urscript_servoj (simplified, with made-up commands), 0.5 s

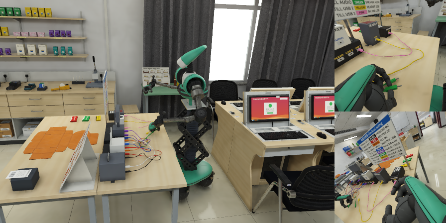R joints -12 45 25 107 113 -71 8, 399 -290 217, -13 90 -41, 99 14 0, 15, tips 17 26 106, 17 68 108, 6 43 74, -10 40 66, -22 39 60. L joints -6 51 0 100 94 -69 -29, 368 273 32, -32 -41 -85, -80 60 1, 0, tips 18 -35 106, 20 -56 108, 6 -44 63, -10 -42 56, -22 -42 51. Torso joints 299. Base. Camera 575 2200 934, -14 -93 -35, -99 14 3
right: servoj([-0.2120, 0.7911, 0.4441, 1.8687, 1.9714, -1.2306, 0.1371])
right: rq_move(216)
right: set_thumb([0.017, 0.026, 0.106])
right: set_index([0.017, 0.068, 0.108])
right: set_middle([0.006, 0.043, 0.074])
right: set_ring([-0.010, 0.040, 0.066])
right: set_little([-0.022, 0.039, 0.060])
left: servoj([-0.1003, 0.8832, -0.0027, 1.7389, 1.6481, -1.2054, -0.5040])
left: rq_move(255)
left: set_thumb([0.018, -0.035, 0.106])
left: set_index([0.020, -0.056, 0.108])
left: set_middle([0.006, -0.044, 0.063])
left: set_ring([-0.010, -0.042, 0.056])
left: set_little([-0.022, -0.042, 0.051])
set_torso([0.299])
set_base([0.000, 0.000, 0.0000])

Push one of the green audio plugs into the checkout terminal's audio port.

right: set_index([0.016, 0.068, 0.109])
right: set_little([-0.021, 0.039, 0.059])
left: servoj([-0.2780, 0.8468, 0.1135, 1.9477, 1.2788, -0.8556, 0.1538])
left: set_thumb([0.020, -0.049, 0.098])
left: set_index([0.022, -0.042, 0.099])
left: set_middle([0.006, -0.045, 0.063])
left: set_ring([-0.010, -0.043, 0.055])
left: set_little([-0.021, -0.041, 0.051])
